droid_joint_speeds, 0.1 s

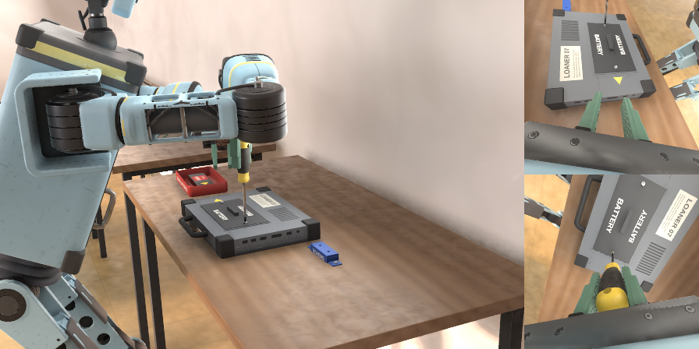R joints 114 18 -83 111 -85 95 -44, 389 -17 201, -3 2 -100, 68 73 -1, 32. L joints 56 76 -45 111 -56 69 -80, 381 279 118, -11 -76 -64, -99 15 -1, 30. Torso joints 432. Base. Camera 172 -1446 584, 18 94 -28, 98 -20 -5

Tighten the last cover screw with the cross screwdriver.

[0.02, 0.01, -0.02, 0.04, -0.05, -0.05, 2.13, 1.00, 0.00, 0.00, 0.00, 0.00, 0.00, 0.00, 0.00, 0.73, 0.000, 0.000, 0.000, 0.00]
